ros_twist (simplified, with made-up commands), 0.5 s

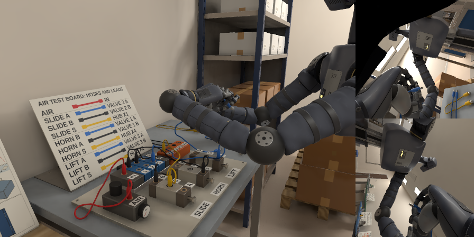R 441 -24 1051, -16 99 -5, -74 -9 66, 0, tips 18 36 105, 19 56 108, 6 45 62, -10 42 56, -22 41 51. L 465 10 1054, -35 -78 -52, 76 9 -64, 12, tips 18 -28 106, 17 -67 108, 6 -43 74, -10 -40 66, -21 -39 59. Base. Camera 448 938 1251, 18 -95 -25, -98 -19 0

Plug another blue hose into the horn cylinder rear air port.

right_twist: {linear: {x: 0.000, y: 0.000, z: 0.000}, angular: {x: 0.00, y: 0.00, z: 0.00}}
right_gripper: {position: 0.000}
right_thumb: {thumb_x: 0.000, thumb_y: 0.000, thumb_z: 0.000}
right_index: {index_x: 0.000, index_y: 0.000, index_z: 0.000}
right_middle: {middle_x: 0.000, middle_y: 0.000, middle_z: 0.000}
right_ring: {ring_x: 0.000, ring_y: 0.000, ring_z: 0.000}
right_little: {little_x: 0.000, little_y: 0.000, little_z: 0.000}
left_twist: {linear: {x: -0.034, y: -0.074, z: 0.009}, angular: {x: 0.00, y: -0.02, z: 0.00}}
left_gripper: {position: 0.012}
left_thumb: {thumb_x: 0.000, thumb_y: 0.000, thumb_z: 0.000}
left_index: {index_x: 0.000, index_y: 0.000, index_z: 0.000}
left_middle: {middle_x: 0.000, middle_y: 0.000, middle_z: 0.000}
left_ring: {ring_x: 0.000, ring_y: 0.000, ring_z: 0.000}
left_little: {little_x: 0.000, little_y: 0.000, little_z: 0.000}
cmd_vel: {linear: {x: 0.000, y: 0.000}, angular: {z: 0.000}}
